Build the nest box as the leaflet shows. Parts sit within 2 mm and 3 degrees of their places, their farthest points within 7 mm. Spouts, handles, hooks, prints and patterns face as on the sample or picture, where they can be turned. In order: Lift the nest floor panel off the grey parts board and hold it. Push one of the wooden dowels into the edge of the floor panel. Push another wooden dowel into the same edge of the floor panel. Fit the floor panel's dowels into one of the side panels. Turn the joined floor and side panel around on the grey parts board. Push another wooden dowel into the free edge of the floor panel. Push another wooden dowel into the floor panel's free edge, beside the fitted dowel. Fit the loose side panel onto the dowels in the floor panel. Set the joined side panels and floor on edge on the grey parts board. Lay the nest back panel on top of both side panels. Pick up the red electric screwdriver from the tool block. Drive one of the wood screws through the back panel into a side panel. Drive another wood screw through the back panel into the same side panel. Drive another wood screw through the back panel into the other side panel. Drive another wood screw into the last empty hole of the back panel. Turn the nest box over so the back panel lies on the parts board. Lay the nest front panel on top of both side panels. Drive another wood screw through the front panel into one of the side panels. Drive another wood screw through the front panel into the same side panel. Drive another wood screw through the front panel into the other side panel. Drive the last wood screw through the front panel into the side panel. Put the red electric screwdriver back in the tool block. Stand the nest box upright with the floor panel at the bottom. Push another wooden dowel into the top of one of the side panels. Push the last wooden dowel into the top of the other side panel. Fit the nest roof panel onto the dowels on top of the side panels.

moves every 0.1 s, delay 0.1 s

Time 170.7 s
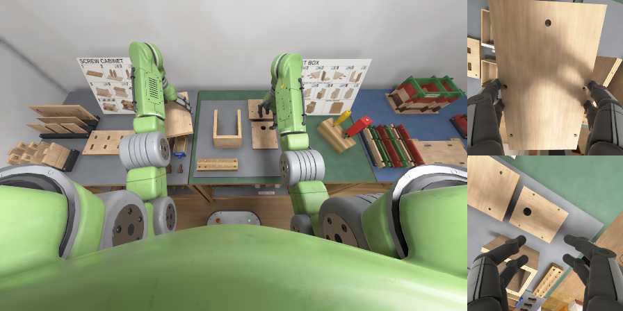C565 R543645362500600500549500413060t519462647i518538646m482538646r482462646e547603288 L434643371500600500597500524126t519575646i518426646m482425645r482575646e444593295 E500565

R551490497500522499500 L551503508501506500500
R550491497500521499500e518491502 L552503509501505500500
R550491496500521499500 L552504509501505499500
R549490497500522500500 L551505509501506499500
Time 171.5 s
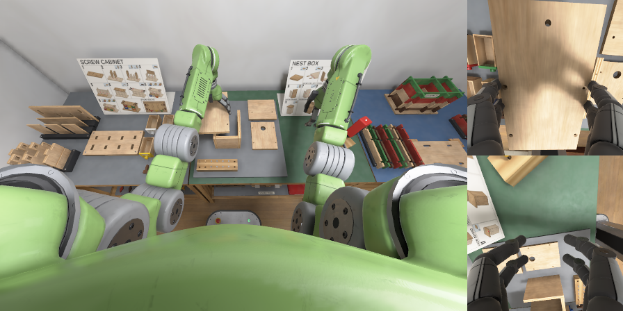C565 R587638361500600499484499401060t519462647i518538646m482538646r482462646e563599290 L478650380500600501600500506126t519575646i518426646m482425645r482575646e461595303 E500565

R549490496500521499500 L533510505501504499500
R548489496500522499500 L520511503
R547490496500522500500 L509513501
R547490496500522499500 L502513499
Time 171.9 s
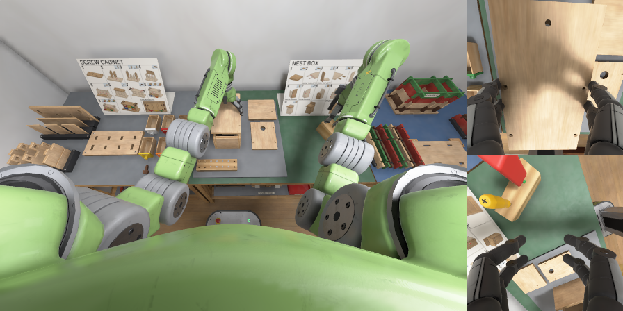C565 R609634360499600499453499412060t519462647i518538646m482538646r482462646e573595294 L491655382500600502600500502126t519575646i518426646m482425645r482575646e468596306 E500565

R548490496500522499500 L499511498
R548491497501522499500 L498507498500501500500
R548493497501521499500 L498504499
R545496497501520499500
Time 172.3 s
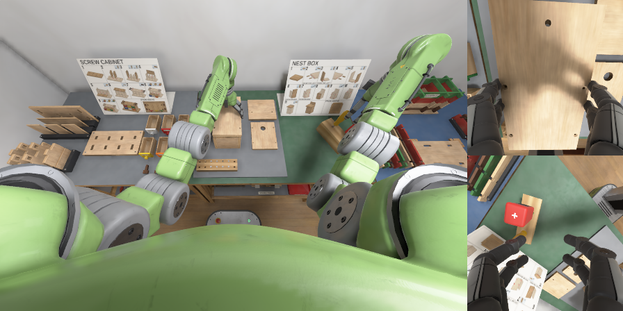C565 R631631359499600499426499433060t519462647i518538646m482538646r482462646e586591299 L491660382500600502600500501126t519575646i518426646m482425645r482575646e469598307 E500565

R540498497501518499500
R529499497500514499500
R517499498500508499500
R506499498501504499500
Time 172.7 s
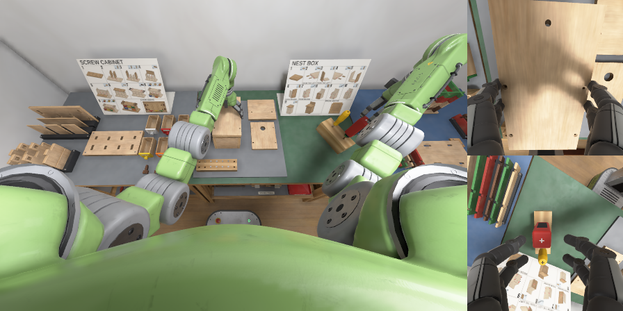C565 R646631359499600499412498452060t519462647i518538646m482538646r482462646e597587302 L491661382500600502600500501126t519575646i518426646m482425645r482575646e468598307 E500565

R500498498
hold
hold
hold
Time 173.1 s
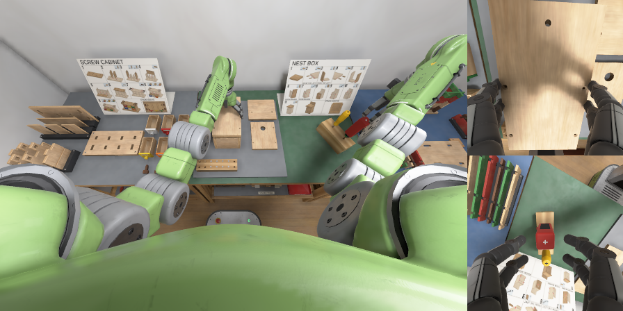C565 R648631359499600500411499454060t519462647i518538646m482538646r482462646e598587302 L491661382500600502600500501126t519575646i518426646m482425645r482575646e468598307 E500565

hold
hold
L498498498
L497498498
hold
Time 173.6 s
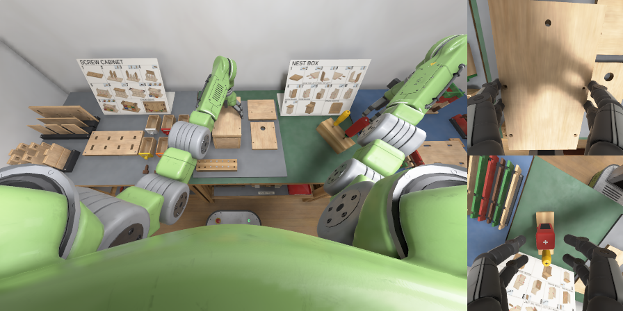C565 R648631359499600500411499454060t519462647i518538646m482538646r482462646e598587302 L491661382500600502600500501126t519575646i518426646m482425645r482575646e468598306 E500565

R498498498
L499498499
hold
R498500498 L499499499
R498502498 L499501498501499499500
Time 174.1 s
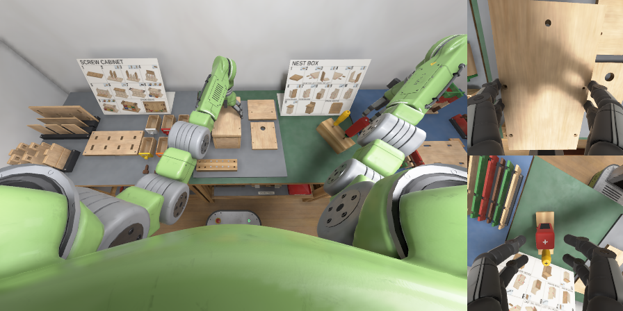C565 R648631359499600500411499454060t519462647i518538646m482538646r482462646e598587302 L491661383500600502600500501126t519575646i518426646m482425645r482575646e468598307 E500565

R497506499 L498503498
R497511500 L498504498502499498500
R497517500 L498504499
R497522499500501499500 L498504499i501574497m501576497r501427498
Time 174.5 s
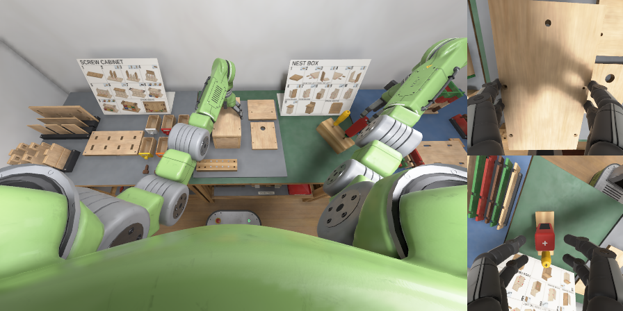C565 R647634359499600500411499454060t519462647i518538646m482538646r482462646e598589302 L491662383502600504600498503126t519575646i518426646m482425645r482575646e467600306 E500565

R498527499 L499502499
R498530499 L499501498
R499530498
R499529498 L499499498
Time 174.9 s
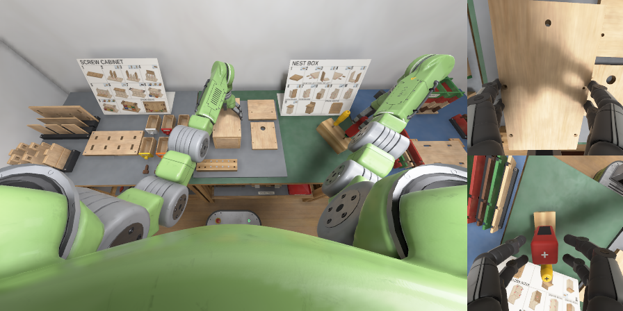C565 R647646360500600499411500455060t519462647i518538646m482538646r482462646e597596302 L490664383502600504600497503126t519575646i518426646m482425645r482575646e467602305 E500565

R498527498
R498524498
R498520498
R499515499
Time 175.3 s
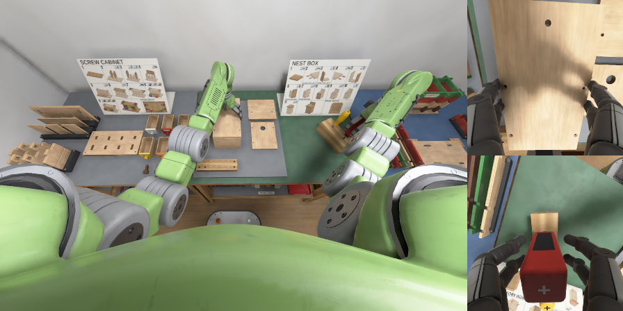C565 R647659360500600499411499455060t519462647i518538646m482538646r482462646e596601301 L490664383503600504600497503126t519575646i518426646m482425645r482575646e467602305 E500565

R499510499
R499505498
hold
R498499498
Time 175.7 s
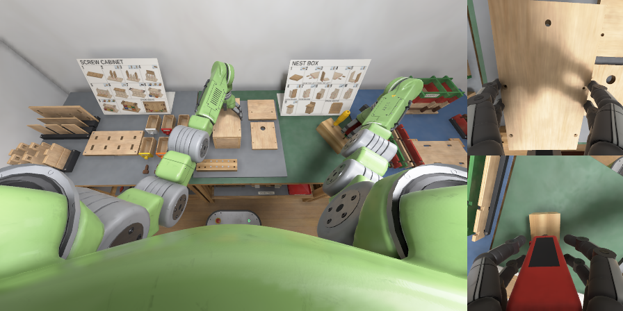C565 R647664360500600499411500455060t519462647i518538646m482538646r482462646e596602301 L490664383503600504600497503126t519575646i518426646m482425645r482575646e467602305 E500565

hold
hold
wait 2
Rt500505500i500495500m500495500r500505500 L499500499t499476506i501538507m501539507r501462507
Lt500501500i500500501m500500501r500500501
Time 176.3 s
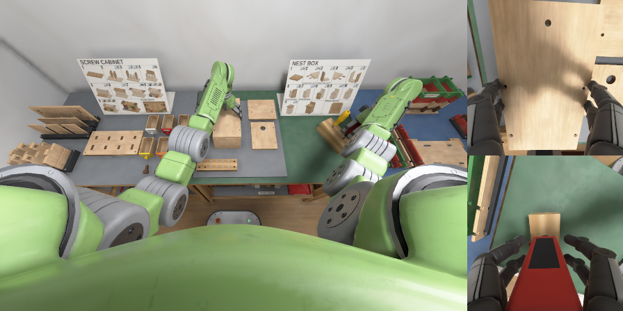C565 R647664360500600499411500455060t519462647i518538646m482538646r482463646e596603301 L490664383503600504600497503126t519575646i518426646m482425645r482575646e467602305 E500565

Rt500505500m500495500 Li500499500m500499500r500501500
R499499499t500505500i500495500m500495500r500504500 Lt500501500i500499500m500499500r500501500
Rt500505500i500495500m500495500r500504500 Lt500501500i500499499m500499499r500500499
Rt500505500m500495500r500504500 Lt500502500i500499499m500499499r500501499
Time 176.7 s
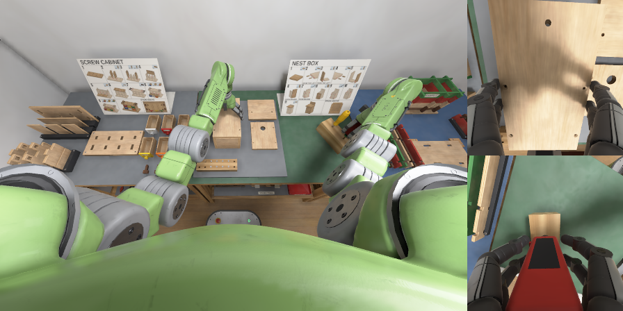C565 R647664360500600499411500455047t519469647i518532646m482532647r482468646e596603301 L490664383502600504600498503126t519578645i518423645m482422645r482578645e467601306 E500565

Rt500506500i500495500m500495500r500504500 Lt500507496i500493496m500494496r500507495
Rt500506500i500495500m500495500r500504500 Lt500510493i500488492m500488492r500513491
Rt500500499m500501500r500504500 Lt500510493
Rt500500499i500501500m500501500r500500501 Lt500505495i500494495m500494495r500506495
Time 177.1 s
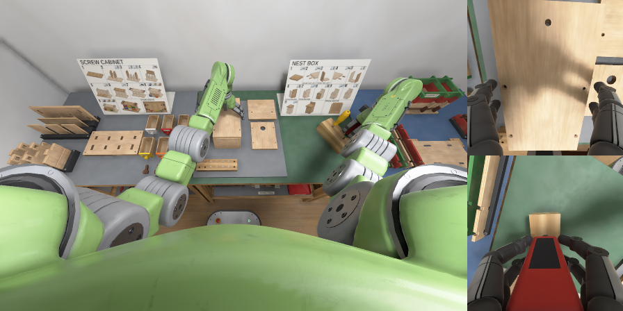C565 R647664360500600500411500455039t519473647i518528647m482528647r482472646e596603301 L490665383502600504600498503126t519586640i518415640m482415640r482586639e467602306 E500565

Rt500518494i500478493m500477493r500521494 Lm500498499r500501499
Rt500534486i500458479m500456478r500541480
Rt500543476i500446464m500445463r500553464
Rm500446464r500552465
